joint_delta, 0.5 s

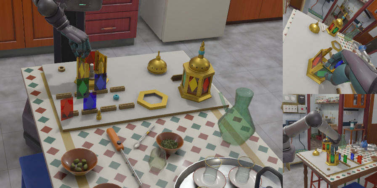R joints 48 65 64 102 -23 33 -66, 517 103 136, 2 8 -100, 23 97 8, 16, tips 15 31 124, 24 62 125, 6 62 125, -10 41 64, -22 39 59. Torso joints 686. Camera 2153 218 1039, -83 8 -55, 4 100 8

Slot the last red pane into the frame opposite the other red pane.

R462456491416536508580499t500499500i500500500m500500500r500499501l500500500
